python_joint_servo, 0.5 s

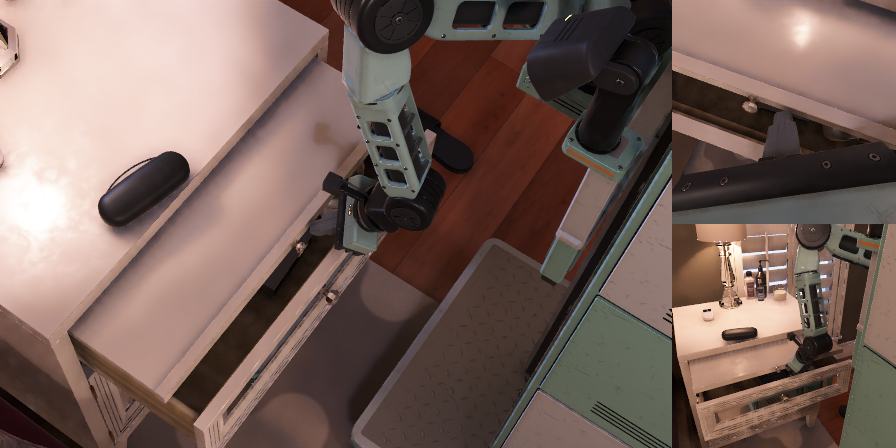R joints -49 66 20 129 47 -60 157, 472 205 744, 59 17 -79, 49 -85 19, 0. Torso joints 694. Camera 57 910 2216, 23 -43 -87, -82 -56 6
arm.servo_j([-0.855, 1.159, 0.342, 2.245, 0.824, -1.049, 2.734])
arm.gripper.move(0.000)
torso.move(0.694)

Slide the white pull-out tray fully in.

arm.servo_j([-0.702, 1.129, 0.202, 2.112, 0.570, -0.850, 2.566])
